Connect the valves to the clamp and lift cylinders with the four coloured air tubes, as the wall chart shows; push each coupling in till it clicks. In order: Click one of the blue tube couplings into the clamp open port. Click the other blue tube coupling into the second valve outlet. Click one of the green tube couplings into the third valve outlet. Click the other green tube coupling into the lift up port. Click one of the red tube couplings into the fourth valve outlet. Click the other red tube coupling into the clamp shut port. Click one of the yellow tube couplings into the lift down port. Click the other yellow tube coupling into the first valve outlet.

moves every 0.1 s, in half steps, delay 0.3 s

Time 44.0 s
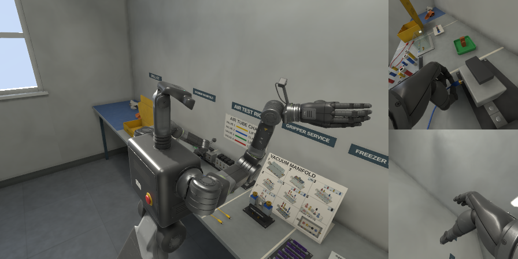C523 R617541412599490511508479403096t515488623i521606624m504606625r487607622l472604602e559628452 L519716613526595518558500418000t516463606i519445608m507455563r490456555l478457550e459629558

L512486498500494500500
L516488500
L518488504
L521488504
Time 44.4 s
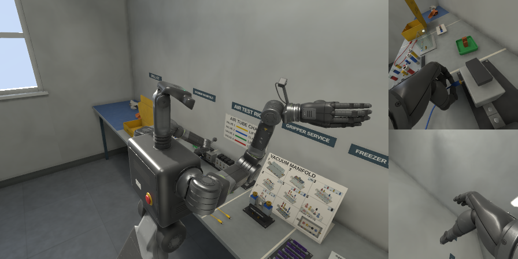C523 R617541413599490511508479403096t515488623i521606624m504606625r487607622l472604602e559628452 L519715612524595519562500421000t515463606i519445608m507455563r490456555l478457550e461628557

L521490504
L522490506
hold
L521490504
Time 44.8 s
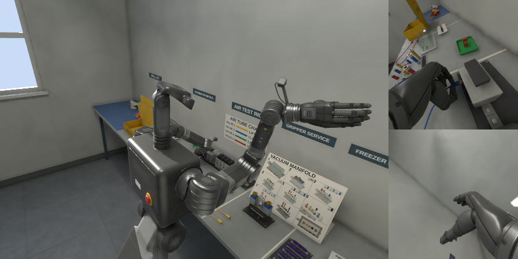C523 R616541412599489511508479403096t515488623i521606624m504606625r487607622l472604602e559628452 L520714613523595519563500422000t515463606i518444609m507455563r490456555l478457550e463629557

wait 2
L523492503
L525492504
L528492505
L529492507
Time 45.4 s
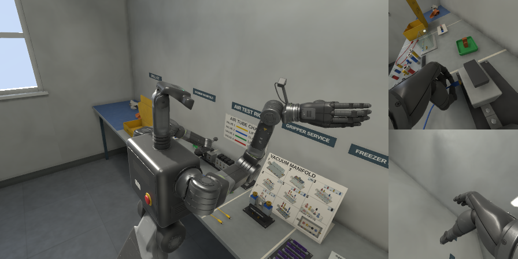C523 R616541412599489511508479403096t515488623i521606624m504606625r487607622l472604602e559628452 L520714613523595519563500422000t514463606i518444609m507455563r490456555l478457550e463629557

L532492507
L532492507
hold
hold
